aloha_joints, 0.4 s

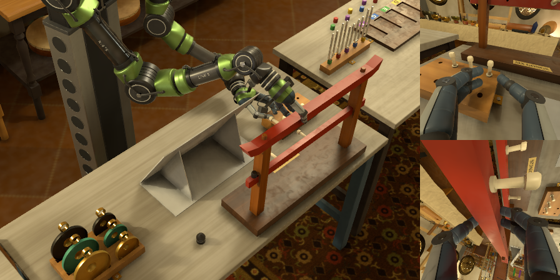R joints -23 25 94 -26 -60 -128, 704 3 367, 46 29 -84, -86 38 -33, 31, tips 0 -24 145, 12 24 146, -12 24 146. L joints 25 -11 68 95 -63 -23, 506 249 81, 97 2 -23, 2 -100 0, 24, tips 0 21 145, 12 -20 147, -12 -20 146. Torso joints 693. Base. Camera 1161 -1202 1587, -37 58 -72, 84 54 1
[0.441, -0.187, 1.187, 1.658, -1.106, -0.395, 0.19, 0.000, 0.021, 0.145, 0.012, -0.020, 0.147, -0.012, -0.020, 0.146, -0.397, 0.432, 1.648, -0.451, -1.046, -2.229, 0.25, 0.000, -0.024, 0.145, 0.012, 0.024, 0.146, -0.012, 0.024, 0.146, 0.693, 0.000, 0.000, 0.000]

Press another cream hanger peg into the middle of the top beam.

[0.396, -0.095, 1.071, 1.697, -1.077, -0.424, 0.19, 0.000, 0.021, 0.145, 0.012, -0.020, 0.147, -0.012, -0.019, 0.146, -0.399, 0.431, 1.647, -0.460, -1.044, -2.221, 0.13, 0.000, -0.004, 0.138, 0.012, 0.009, 0.141, -0.012, 0.009, 0.142, 0.693, 0.000, 0.000, 0.000]
